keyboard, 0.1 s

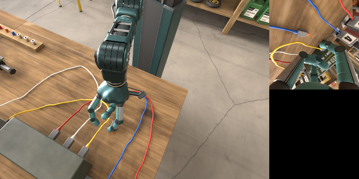R -65 501 185, -24 79 -56, -31 -61 -73, 39, tips 0 29 106, 24 14 152, -23 14 152. Base. Camera 1455, 5 84 53, 100 -6 0

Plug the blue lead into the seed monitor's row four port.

> d9 f3 w10 i1 l1 x1
